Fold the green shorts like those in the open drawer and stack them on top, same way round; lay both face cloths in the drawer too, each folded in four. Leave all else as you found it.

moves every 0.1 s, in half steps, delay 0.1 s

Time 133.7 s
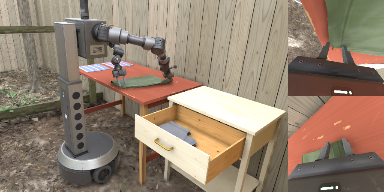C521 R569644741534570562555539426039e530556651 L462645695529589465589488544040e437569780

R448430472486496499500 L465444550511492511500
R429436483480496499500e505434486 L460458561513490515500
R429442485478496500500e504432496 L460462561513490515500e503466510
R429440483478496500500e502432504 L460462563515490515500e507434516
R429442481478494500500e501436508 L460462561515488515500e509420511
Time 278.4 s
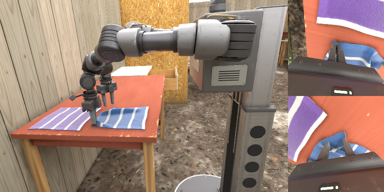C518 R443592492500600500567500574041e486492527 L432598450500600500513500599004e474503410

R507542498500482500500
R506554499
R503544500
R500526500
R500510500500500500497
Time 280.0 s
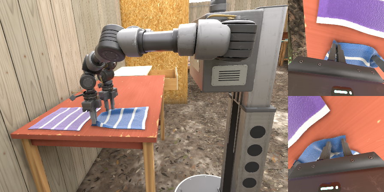C518 R444601491500600500555500583027e485498525 L432598450500600500513500599004e474504410

hold
hold
R502508501500500497494
hold
hold
R502508501500500500500
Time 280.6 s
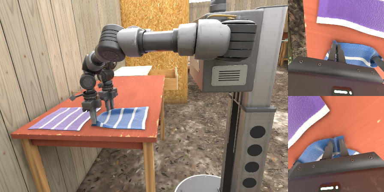C518 R444601491500600500556500583021e485498525 L432598450500600500513500599004e474504410

R502508501500500500493
hold
hold
hold
R500508500500500500492
R500508500500500500492
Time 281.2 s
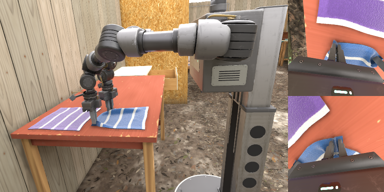C518 R444601491500600500556500583015e485498525 L432598450500600500513500599004e474504410

hold
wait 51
R501488506501490498500 L506484499
R499466507502480497500 L513466500498500499500
R503440510501470498500 L520444500
R508422506500466500500 L524432501
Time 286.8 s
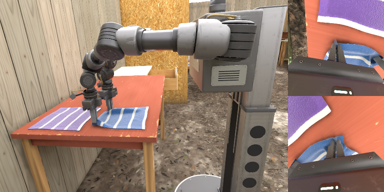C518 R444598492500600500550500586006e485496525 L433596450500600500513500599004e474501408

R512416507500464500500 L524422501
R513418506500464500500 L526422503
R512420507500464500500 L524424501
R511420506500468500500 L524424501
R512420504501478498500 L523424503
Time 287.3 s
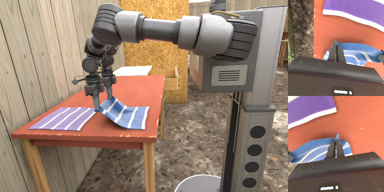C518 R446579494500600500523500597005e489480529 L439578450500600500513500599004e474487403

R513422503 L518424504
R513424503 L513424503
R513424503 L512424504e520444498
R513424506 L513424503e526434503
R513426503 L513426503e528436504
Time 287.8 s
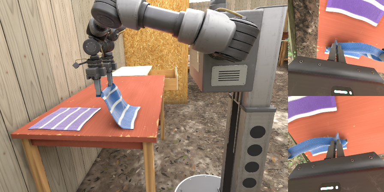C518 R449560495500600501513499599005e494467531 L443559451500600500513500599004e477474401

R510432503 L512430501e525448504
R507438501 L508438503
R504442501 L503444502
R503448502 L503448502e522464507
R503466502 L503466502e518472506
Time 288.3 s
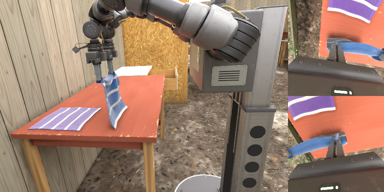C518 R452543495500600501513499599005e500457531 L446543451500600500513500599004e483462402

L503484502
R500498500 L500498500
hold
hold
R501500498
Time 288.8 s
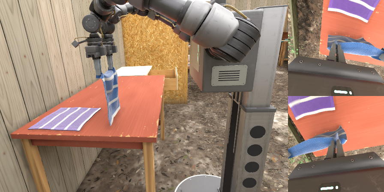C518 R452539496501600501513499599005e502454531 L446538452500600499513501599004e485458403

hold
hold
R501500498
hold
hold
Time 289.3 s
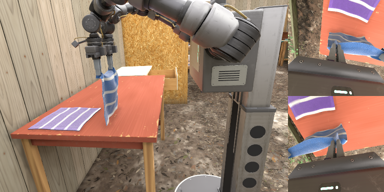C518 R452539495501600501513499599005e502454531 L446538452500600499513501599004e485458403

hold
hold
hold
hold
hold
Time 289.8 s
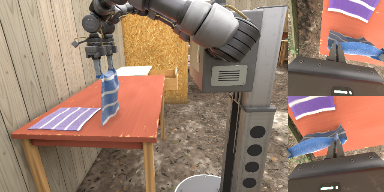C518 R452539495501600501513499599005e502454531 L446538452500600499513501599004e485458403

hold
hold
hold
hold
hold
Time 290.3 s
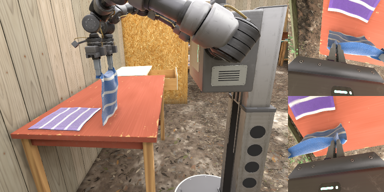C518 R452539495501600501513499599005e502454531 L446538452500600499513501599004e485458403

hold
hold
hold
hold
hold
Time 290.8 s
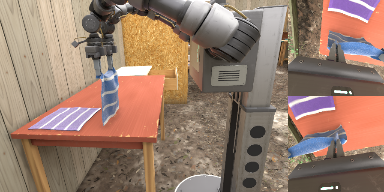C518 R452539495501600501513499599005e502454531 L446538452500600499513501599004e485458403

hold
hold
hold
hold
hold
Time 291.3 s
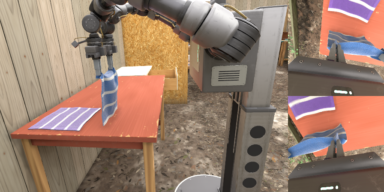C518 R452539495501600501513499599005e502454531 L446538452500600499513501599004e485458403

hold
hold
hold
hold
hold
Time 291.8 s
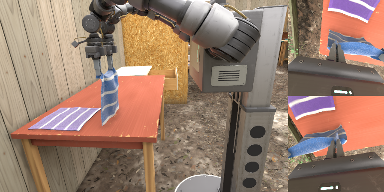C518 R452539495501600501513499599005e502454531 L446538452500600499513501599004e485458403

hold
hold
hold
hold
hold
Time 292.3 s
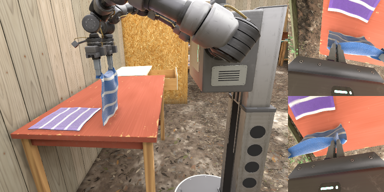C518 R452539495501600501513499599005e502454531 L446538452500600499513501599004e485458403

R520516498499500502500 L521518496502500501500
R541532494 L543540493
R562550493497498500500 L564558489
R573558488 L574560490
R584566490e500522538 L584564490
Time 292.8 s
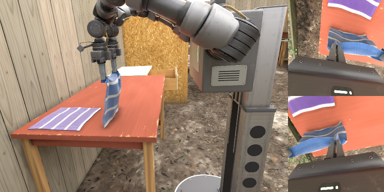C518 R458544494500600500513500599005e502456536 L453545451499600500513500599004e483460397

R585564488 L586562491
R581556490 L581558490
R576550491 L574550490
R570544492500500500500 L570546489
R567542492 L569542490
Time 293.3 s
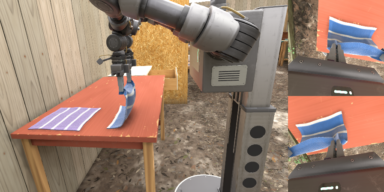C518 R478559492500600500512500599005e501462543 L473559448499600500513500599004e478468391

R562534493 L562534493e493516505
R555526492 L556526493e497508508
R552520492 L551520494
R548518494 L548518494
R537514496 L537514496
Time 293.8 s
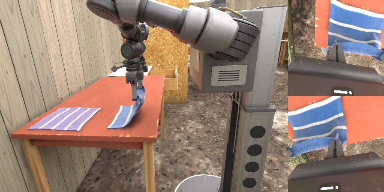C518 R493567490500600500513500599005e498466543 L487567446499600500513500599004e477472392

R521512496e496502492 L521512496
R494520501e494512495 L494520501
R472532503e488524499 L470532502
R461536505 L461536505
R461532505 L461532505
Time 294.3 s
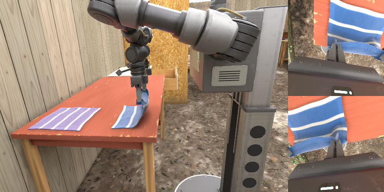C518 R496572490500600500512500599005e497469541 L490572446500600500513500599004e476475393

R465528506 L465528506
R471524505 L471524505
R480516502 L480516502
hold
hold
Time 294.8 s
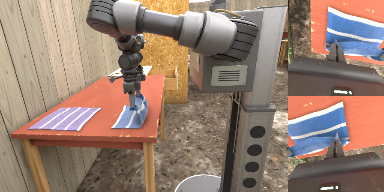C518 R488579491500600500512500599005e494476542 L482579447500600500513500599004e474481393

hold
hold
hold
hold
R499500502
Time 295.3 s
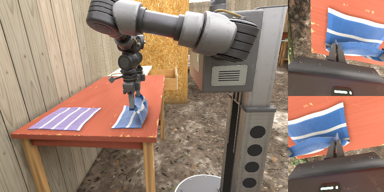C518 R488579491500600500512500599005e494476542 L482579447500600500513500599004e474481393

hold
hold
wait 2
R479504501 L480506502
R458510502 L459512506
R445522505 L445522508
